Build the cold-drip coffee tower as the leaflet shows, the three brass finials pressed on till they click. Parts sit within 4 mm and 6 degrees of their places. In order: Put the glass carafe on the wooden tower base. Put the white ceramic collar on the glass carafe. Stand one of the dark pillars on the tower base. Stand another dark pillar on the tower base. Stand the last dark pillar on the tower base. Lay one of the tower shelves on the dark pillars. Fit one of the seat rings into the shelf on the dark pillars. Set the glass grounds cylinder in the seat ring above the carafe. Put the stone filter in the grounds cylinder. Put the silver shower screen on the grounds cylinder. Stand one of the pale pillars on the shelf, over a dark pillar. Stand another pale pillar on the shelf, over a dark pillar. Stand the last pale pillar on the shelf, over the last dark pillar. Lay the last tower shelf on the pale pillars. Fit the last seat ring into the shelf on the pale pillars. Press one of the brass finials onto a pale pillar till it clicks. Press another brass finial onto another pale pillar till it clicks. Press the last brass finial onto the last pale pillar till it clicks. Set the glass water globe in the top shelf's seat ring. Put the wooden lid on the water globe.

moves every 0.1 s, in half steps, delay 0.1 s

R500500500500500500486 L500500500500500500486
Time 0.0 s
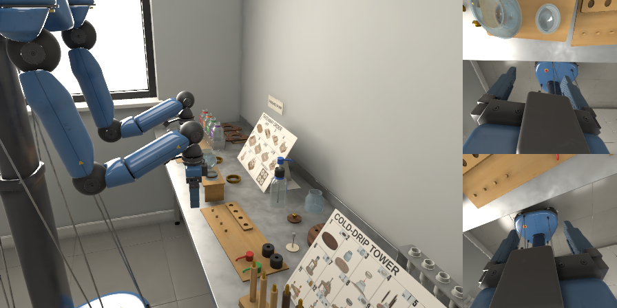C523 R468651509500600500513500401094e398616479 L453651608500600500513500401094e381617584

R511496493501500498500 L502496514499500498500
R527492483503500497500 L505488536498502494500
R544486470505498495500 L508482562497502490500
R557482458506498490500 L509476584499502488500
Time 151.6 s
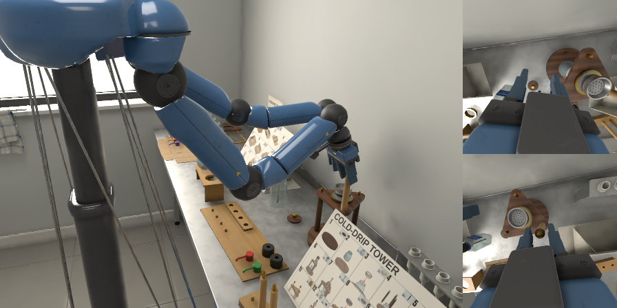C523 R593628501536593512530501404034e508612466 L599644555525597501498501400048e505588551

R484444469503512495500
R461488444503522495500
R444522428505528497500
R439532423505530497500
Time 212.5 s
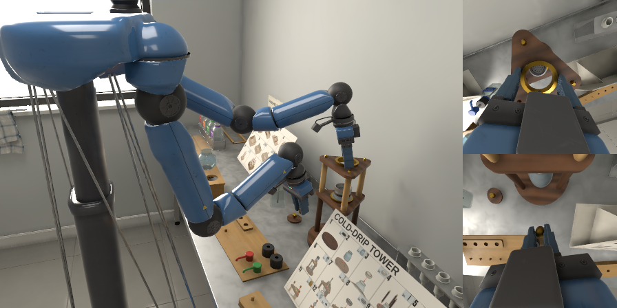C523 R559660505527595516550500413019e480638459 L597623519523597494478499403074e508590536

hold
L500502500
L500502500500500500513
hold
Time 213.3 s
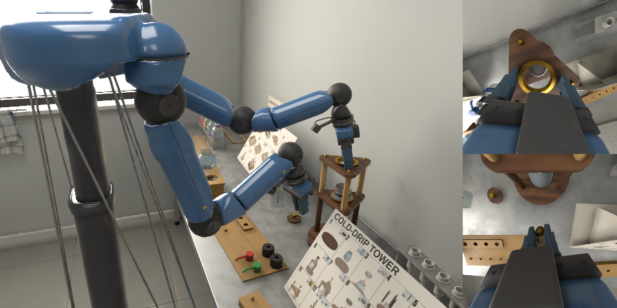C523 R559660505527595516550500413019e480638459 L597623519524597494477500403087e508590536

R502496501 L501500502
R510478506501500498500 L501478504
R519456511504500493500 L502456514498498501500
R527434516507500488500 L501450545499494496500
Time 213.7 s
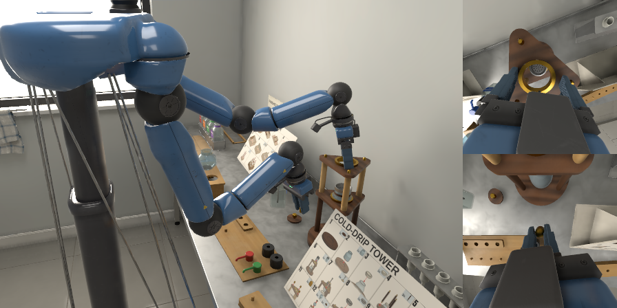C523 R560658505528595516550500413019e481637460 L597621519523597494477500403087e509590536

R532416519509500485500 L498460579500488494460
R532406519508500483500 L491480600498486494460
R531402517510500483500 L488498606498484494460
R531402517510500483500 L484510607501484496461
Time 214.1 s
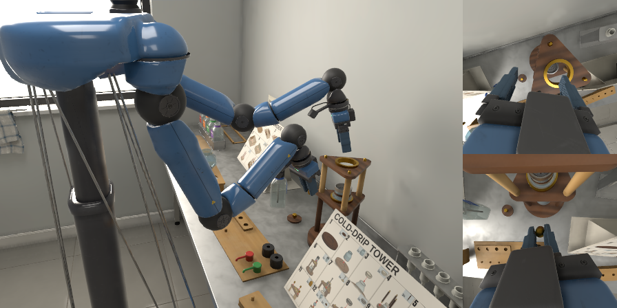C523 R566641509537590522550500413019e488634464 L596613534527596495485500401079e509591543

R533402514508500483500 L480514604501484496500
R540408512506498484500 L475516602501484496500
R552416516505498488500 L470520601501484496500
R564434525 L468522601501484496500
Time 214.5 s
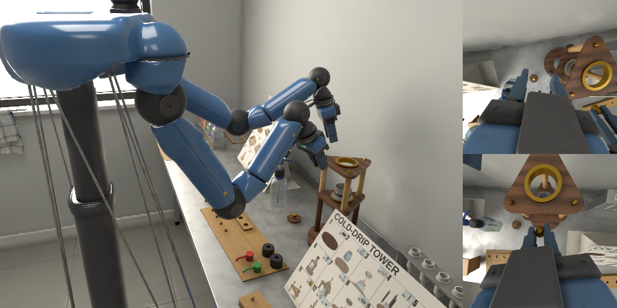C523 R574620512548583528551499414019e498629469 L592616558531595499497500400040e504599554

R578454529496498501500 L466522600501484498500
R585472532492498508500 L462524599501484498500
R587486533491500513500 L457524596501484498500
R585496532490500517500 L455524590501486498500
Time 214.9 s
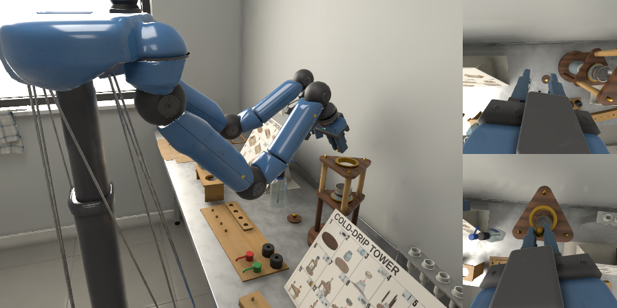C523 R591609518547584527552498414019e513616476 L584621580534594504510500400040e498607564

R579502527489498521500 L454522584502486499500
R567508520488498524500 L453522580502484499500
R553514515488500524500 L452522577502484499500
R535522509489500519500 L448524578502484499500
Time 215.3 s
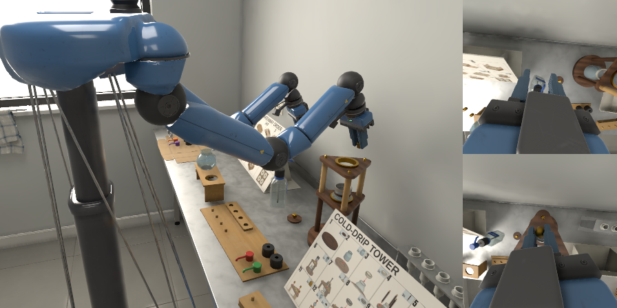C523 R608609524532593519553499415019e528595482 L574626600534594508521501402040e490613572

R517532504491500515500 L442526581502484499500
R506528500496500509500 L437528582502484499500
R500512500 L432528582502482499500
L432528580500482500500
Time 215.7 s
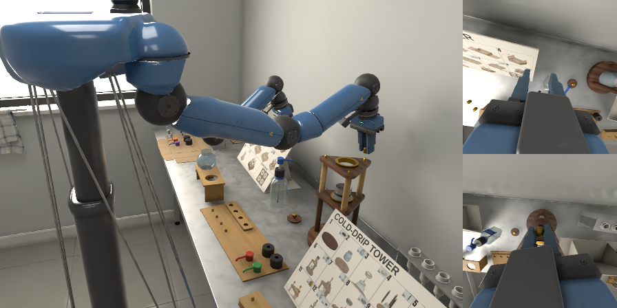C523 R614615526520597513553500415019e534583484 L562632618533593514533502406040e481618578

L431528578500482500500
L428530574500482500500
L426532573501482502500
R500500500 L425532571501482502500
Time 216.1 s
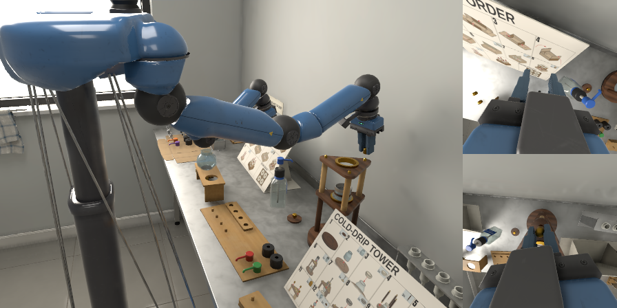C523 R614615526520597513553501415019e534583484 L546639636532593518546501411040e472623583

L422532568501482502500
L420534564501482502500
L419536562501482502500
L418538558499482502500
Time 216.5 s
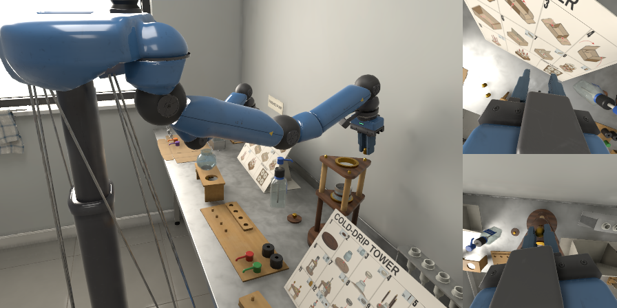C523 R614615526520597513553501415019e534583484 L529646651528594522558502418040e463626586

L418538556499482502500
L415540555499482502500
L417542553499482502500
L416546549497482503500
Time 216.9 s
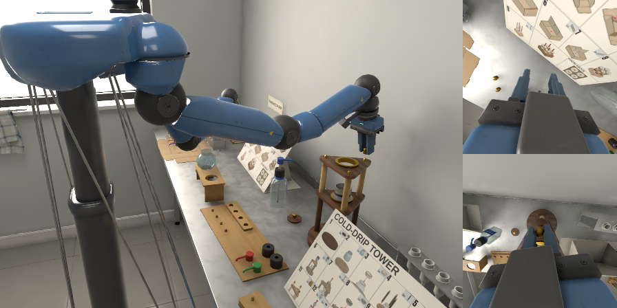C523 R614615526520597513553501415019e534583484 L511655664523594524568502427040e455628589

L413548545497482503500
L414548541497482503500
L415552539497482503500
L416556534497482503500
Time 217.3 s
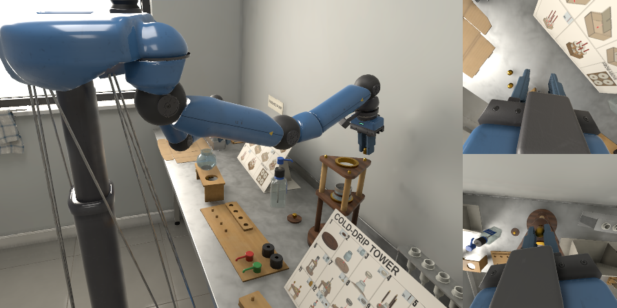C523 R614615526520597513553501415019e534583484 L492666674518595524578501437040e447629591

L417560530494484502500
L422568524494484502500
L428574519497484503500
L445570510497488503500
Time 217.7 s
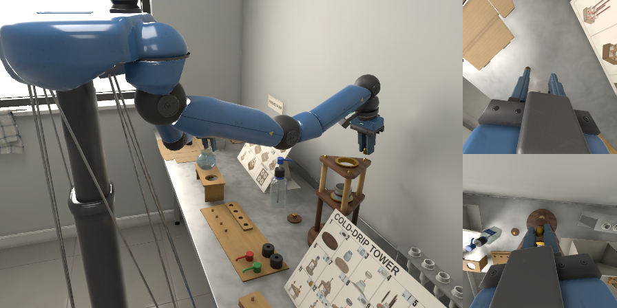C523 R614615526520597513553501415019e534583484 L474680682514597522585500448040e441629593

L466558503498494501500
L485536500500498500500
L495514497
hold
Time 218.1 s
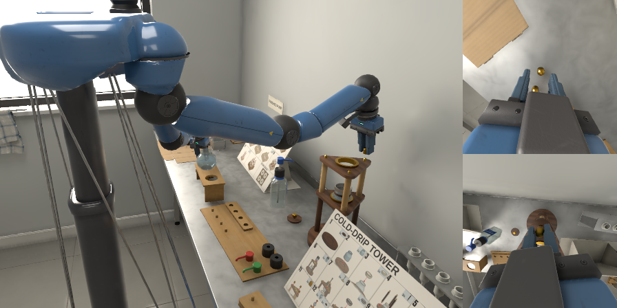C523 R614615526520597513553501415019e534583484 L465693683512597521588500453040e439629593

L500500500
hold
hold
R499512498498500501500 L506514498
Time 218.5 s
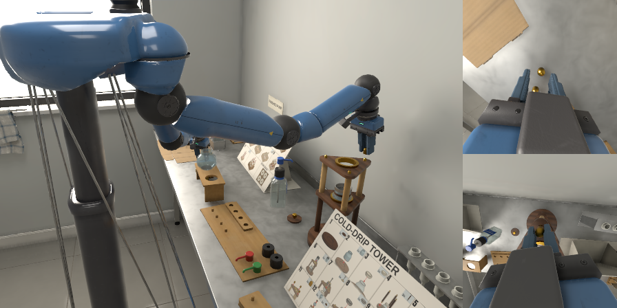C523 R614615526520597513553501415019e534583484 L465693683511597521588500453040e439629593

R499522498 L510530497500498500500
R500522500 L506538500
R500518500499500498500 L502536501
R498516501 L500528500
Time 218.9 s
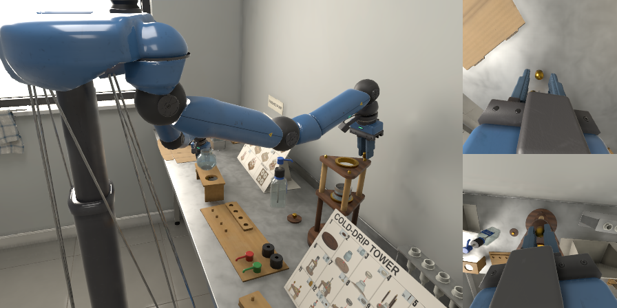C523 R614619525520597512553500415019e533584484 L467700683511597521588500453040e440629594

R498514501 L500520500
hold
R499502498 L499502498
hold
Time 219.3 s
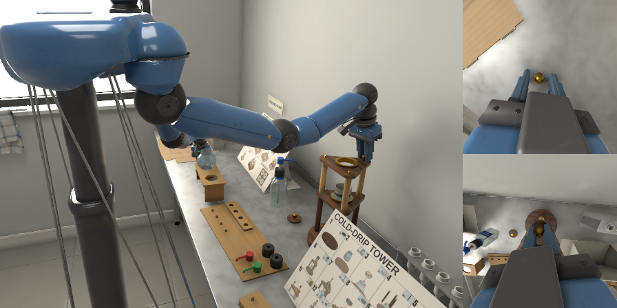C523 R614622526521597512553499415019e532586484 L467704683511597521588500453040e440628595

L500500500500500500460
hold
hold
hold
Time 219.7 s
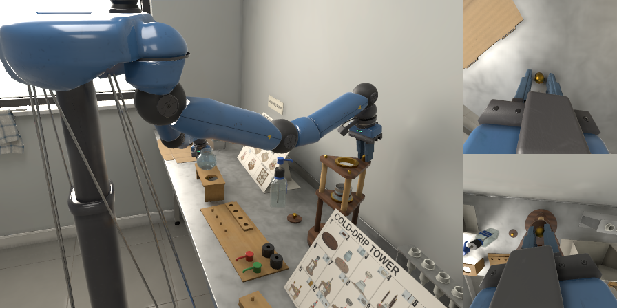C523 R614622525521597512553500415019e532586484 L467704683511597521588500453025e440628595

hold
hold
L500500500
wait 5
R500502500500500500510
R500502500500500500508
hold
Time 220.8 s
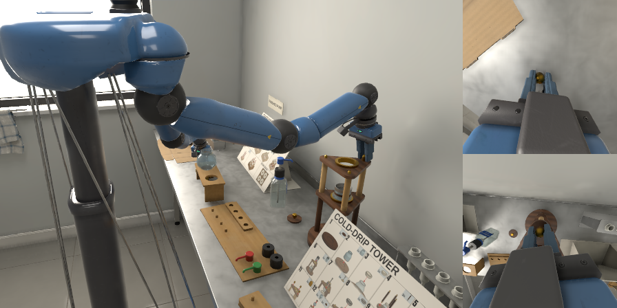C523 R614622525521597512553500415019e532586484 L467704683511597521588500453019e440628595

hold
hold
hold
R500490500
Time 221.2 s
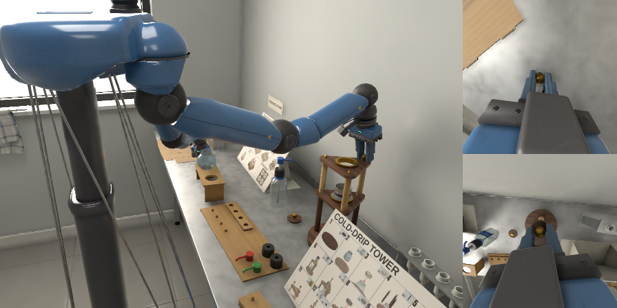C523 R614622525521597512553500415027e532586484 L467704683511597521589500453019e440628595

R500474500
R498470499
R496480499
R496492499
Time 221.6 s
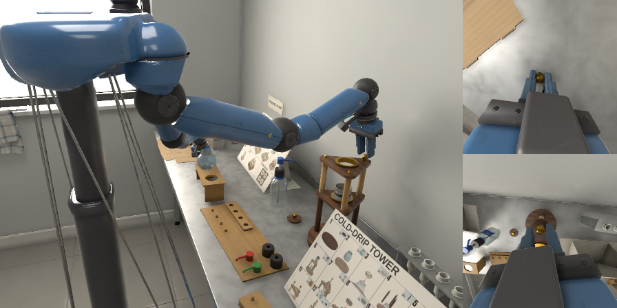C523 R613617525521597512553499415027e533584484 L467704683511597521588500453019e440628595

hold
hold
R500498500500500500473
hold
hold
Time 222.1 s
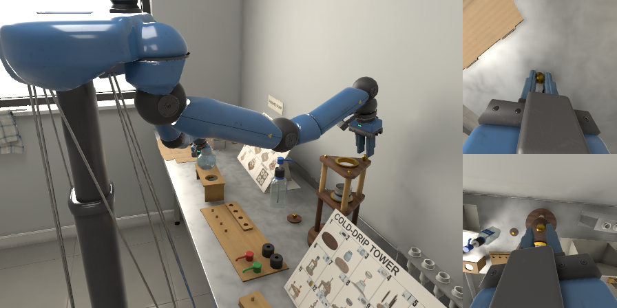C523 R613617525521597512553500415027e533585484 L467704683511597521588500453019e440628595

R500500500
hold
hold
R500500500
R500506500
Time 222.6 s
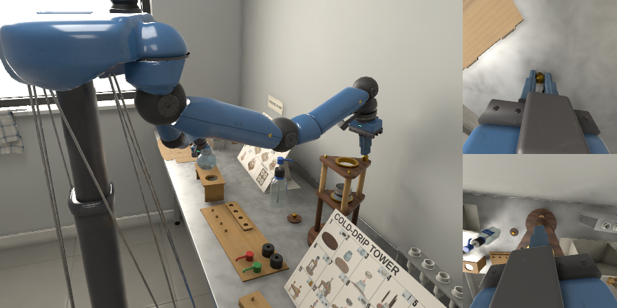C523 R613617525521597512553500415000e533585484 L467704683511597521588500453019e440628595

R500514500501500502500
R500524500499500502500
R501534498499500504500
R502544499
